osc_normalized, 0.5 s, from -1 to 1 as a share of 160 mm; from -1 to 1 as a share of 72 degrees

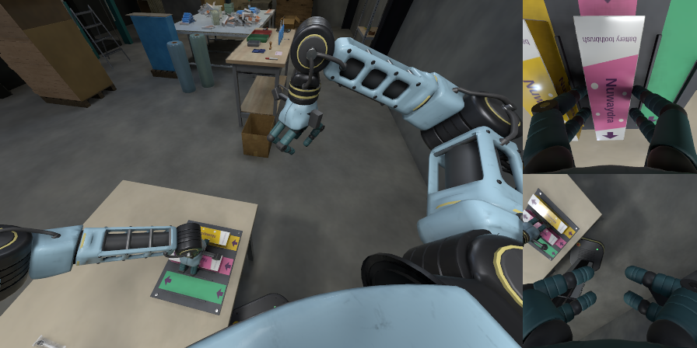R 418 -223 1261, 0 0 -100, 27 -96 0, 34, tips 19 -25 109, 19 25 110, -19 25 109, -19 -25 109. L 366 138 883, 10 18 -98, -84 54 1, 57, tips 19 37 131, 19 -37 132, -19 -37 131, -19 37 131. Base. Head -20 50. Camera 126 -27 1568, 60 -22 -77, -34 -94 0

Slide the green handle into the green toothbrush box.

[0.000, 0.000, 0.000, 0.000, 0.000, 0.000, 0.39, 0.000, 0.000, 0.000, 0.000, 0.000, 0.000, 0.000, 0.000, 0.000, 0.000, 0.000, 0.000, 0.023, 0.026, 0.363, -0.008, 0.002, 0.262, -0.20, 0.000, 0.030, 0.000, 0.000, -0.029, 0.000, 0.000, -0.031, 0.000, 0.000, 0.029, 0.000, 0.000, 0.000, 0.000, 0.000, 0.000]
